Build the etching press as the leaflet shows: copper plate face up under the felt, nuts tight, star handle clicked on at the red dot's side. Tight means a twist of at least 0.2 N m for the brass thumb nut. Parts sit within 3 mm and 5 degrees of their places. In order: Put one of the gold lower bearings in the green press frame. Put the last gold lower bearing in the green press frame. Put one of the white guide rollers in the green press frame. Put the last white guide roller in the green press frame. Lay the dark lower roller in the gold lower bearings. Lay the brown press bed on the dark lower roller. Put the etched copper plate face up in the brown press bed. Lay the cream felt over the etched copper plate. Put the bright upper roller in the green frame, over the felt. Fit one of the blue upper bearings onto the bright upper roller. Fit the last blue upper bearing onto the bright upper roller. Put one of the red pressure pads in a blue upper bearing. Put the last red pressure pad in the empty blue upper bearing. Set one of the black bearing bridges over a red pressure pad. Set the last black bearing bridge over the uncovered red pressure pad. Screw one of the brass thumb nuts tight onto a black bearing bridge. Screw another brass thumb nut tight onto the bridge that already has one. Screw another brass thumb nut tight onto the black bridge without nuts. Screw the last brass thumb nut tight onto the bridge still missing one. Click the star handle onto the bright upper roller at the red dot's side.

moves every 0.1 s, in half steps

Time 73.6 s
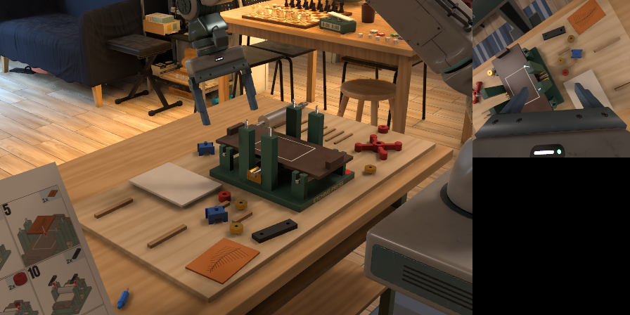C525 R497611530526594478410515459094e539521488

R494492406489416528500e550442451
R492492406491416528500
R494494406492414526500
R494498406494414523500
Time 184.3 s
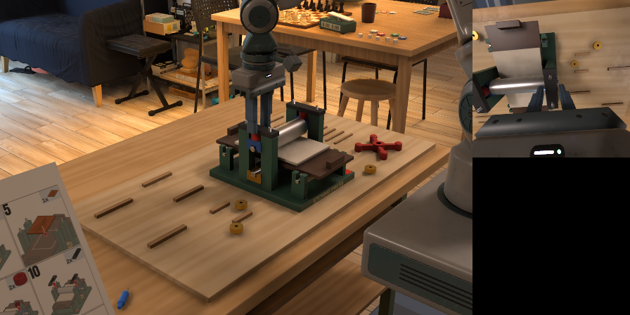C525 R511617529501600500434500425030e584510523

R480454455500484502500
R464478421500470502500e484492480
R457524414500468500500e461510499
R466564431500472500500e445526513
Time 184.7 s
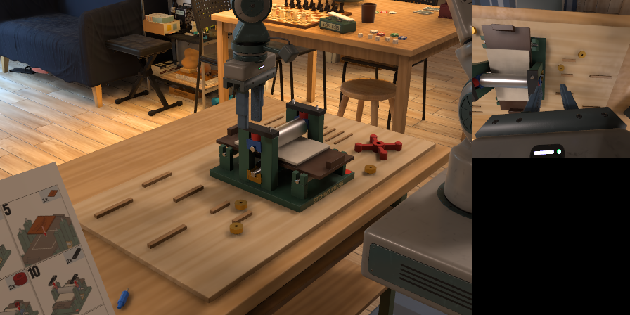C525 R505612516500600500446500416036e581509519

R478590455500482500500e443534520
R487596474500490500500e447536521
R494598487500496500500e451540521
R495596495e455540520
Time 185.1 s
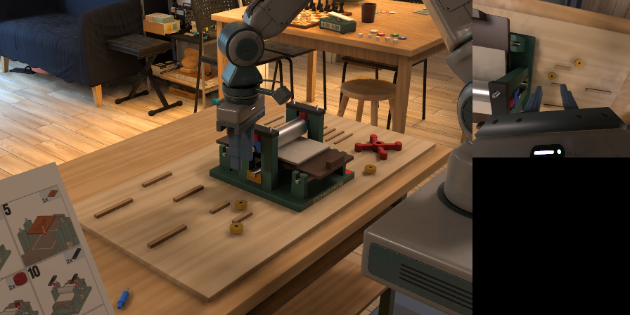C525 R502630510500600500454500411036e569517524

R498582498
R500560500
R502532500
hold
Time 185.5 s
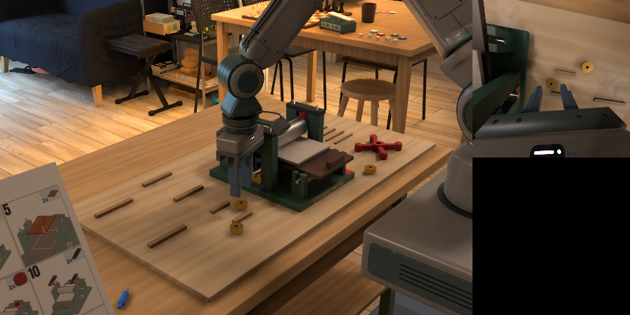C525 R502643510500600500454500411036e562523526

hold
hold
hold
R500518500500498500500
R500534500
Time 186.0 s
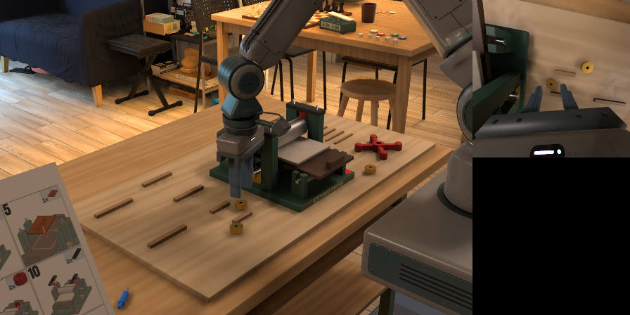C525 R502644510500600500455500411036e562524526

R500542502
R500534502
R500526500
R500518500
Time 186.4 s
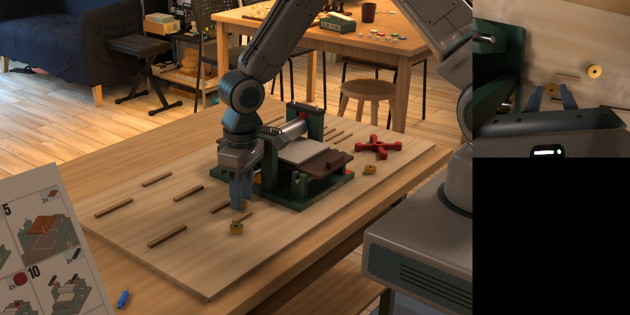C525 R502650510500600500455500411036e558527527

R500512500
hold
hold
hold
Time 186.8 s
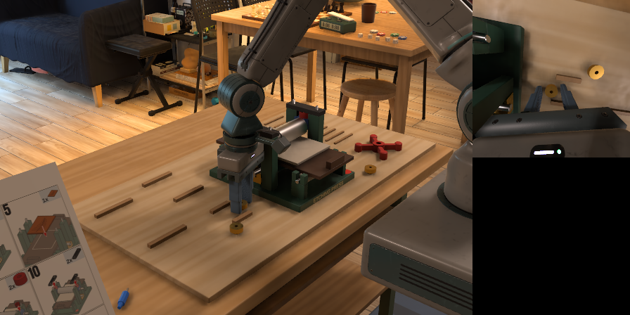C525 R502652510500600500455500411036e557528527

R500502500500500500464
hold
hold
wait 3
R500474500
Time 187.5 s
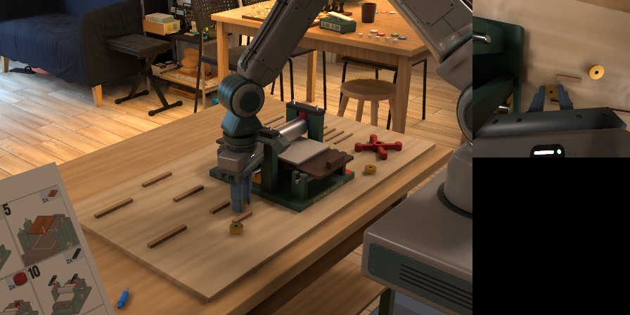C525 R502652510500600500455500411025e557528527

R500446500e537466494
R502420500e551454489
R502410500e556452484
R500402500e557450478
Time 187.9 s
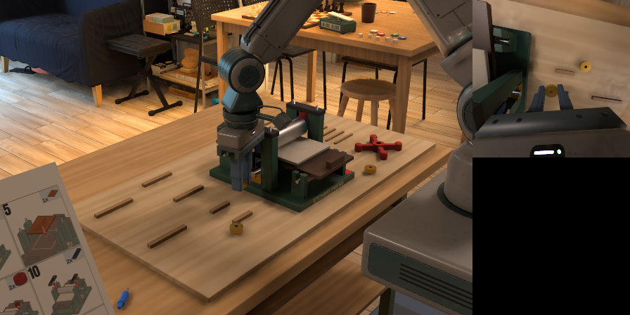C525 R502638510500600500455500411025e565520525

R502402502500496500500e557454478
R511410516500482500500
R520420535500462498500
R530436558500438498500
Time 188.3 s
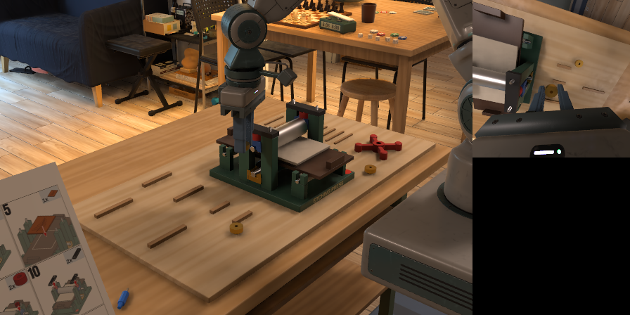C525 R504619513500600501466500406025e577513523

R539450574500420498500e577502535
R545466584500410498500e577516548
R545474586500408500500e576524550
R545482584500408500500e571530549
